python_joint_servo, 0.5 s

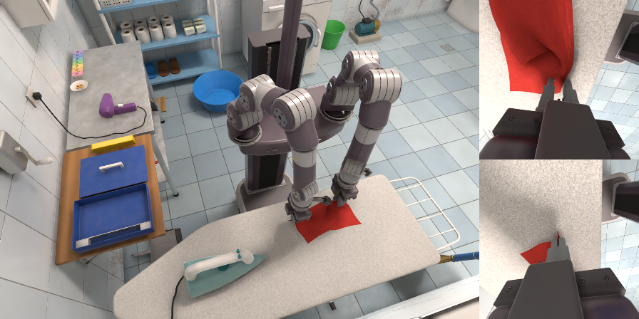R joints -18 28 28 109 0 15 110, 378 -88 124, 1 0 -100, -100 5 -1, 2. L joints -17 21 38 113 -29 3 -47, 354 105 113, 10 0 -100, -99 5 -10, 21. Torso joints 755. Base. Camera 729 -378 1118, -55 13 -82, 27 96 -2
right.servo_j([-0.308, 0.486, 0.488, 1.897, 0.008, 0.261, 1.918])
right.gripper.move(0.002)
left.servo_j([-0.298, 0.370, 0.658, 1.971, -0.500, 0.057, -0.821])
left.gripper.move(0.021)
torso.move(0.755)
base.move(0.000, 0.000, 0.000)

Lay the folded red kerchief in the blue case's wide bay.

right.servo_j([-0.308, 0.488, 0.488, 1.895, 0.005, 0.262, 1.921])
right.gripper.move(0.004)
left.servo_j([-0.294, 0.378, 0.652, 1.955, -0.501, 0.065, -0.822])
left.gripper.move(0.013)
